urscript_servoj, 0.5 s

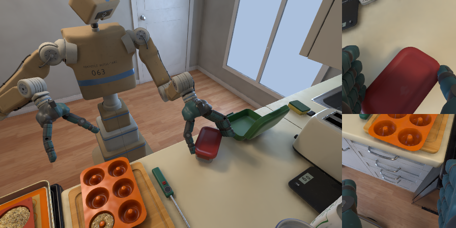R joints 11 57 140 -126 78 -62, 491 -257 86, 67 28 -69, 36 -93 -3, 156, tips 0 -96 181, 43 93 184, 14 93 184, -14 93 184, -43 93 184. L joints 44 13 94 3 -87 86, 751 234 86, 75 7 -66, -14 -95 -26, 136, tips 0 82 181, 43 -80 184, 14 -80 184, -14 -80 184, -43 -80 184. Torso joints 463. Camera 1147 -178 660, -68 39 -63, 49 87 1
servoj([0.1975, 1.0025, 2.4442, -2.2005, 1.3658, -1.0902]) # right
rq_move(0) # right
set_thumb([0.000, -0.096, 0.181]) # right
set_index([0.043, 0.093, 0.184]) # right
set_middle([0.014, 0.093, 0.184]) # right
set_ring([-0.014, 0.093, 0.184]) # right
set_little([-0.043, 0.093, 0.184]) # right
servoj([0.7634, 0.2254, 1.6451, 0.0496, -1.5226, 1.4964]) # left
rq_move(33) # left
set_thumb([0.000, 0.082, 0.181]) # left
set_index([0.043, -0.080, 0.184]) # left
set_middle([0.014, -0.080, 0.184]) # left
set_ring([-0.014, -0.080, 0.184]) # left
set_little([-0.043, -0.080, 0.184]) # left
set_torso([0.463])

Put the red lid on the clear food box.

servoj([0.2054, 0.9945, 2.4399, -2.2005, 1.3754, -1.0945]) # right
servoj([0.7455, 0.2164, 1.6218, 0.0443, -1.5000, 1.4915]) # left
rq_move(57) # left
set_thumb([0.000, 0.059, 0.185]) # left
set_index([0.043, -0.070, 0.186]) # left
set_middle([0.014, -0.070, 0.186]) # left
set_ring([-0.014, -0.070, 0.186]) # left
set_little([-0.043, -0.069, 0.186]) # left
